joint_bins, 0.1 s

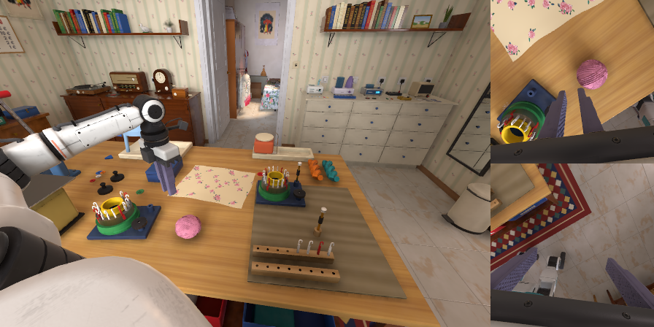R joints 129 46 -101 93 -62 107 -132, 433 -250 383, 0 0 -100, 0 -100 0, 128. L joints 109 102 -100 99 87 -99 5, 301 589 174, 0 1 -100, 16 -99 -1, 22. Torso joints 381. Base. Head 46 32. Camera 133 64 573, 59 61 -52, 72 -70 0

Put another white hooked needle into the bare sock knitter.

128 128 128 128 128 128 128 255 125 118 128 137 132 131 131 43 128 128 128 128 128 128
